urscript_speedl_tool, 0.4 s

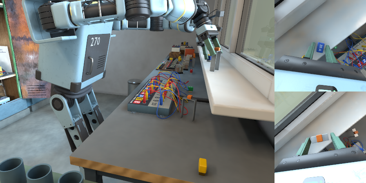R 348 95 846, 38 85 -37, -69 -1 -72, 68. L 414 151 1091, 17 92 -34, -91 1 -42, 34. Base. Camera 347, 1 32 95, 100 -2 0

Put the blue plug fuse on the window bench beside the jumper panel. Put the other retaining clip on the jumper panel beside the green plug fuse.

speedl(in_tool([0.000, 0.000, 0.000, 0.00, 0.00, 0.00]), a=5) # right
rq_move(117) # right
speedl(in_tool([0.001, 0.000, 0.001, 0.00, 0.00, 0.00]), a=5) # left
rq_move(194) # left
set_base([0.000, 0.000, 0.000])
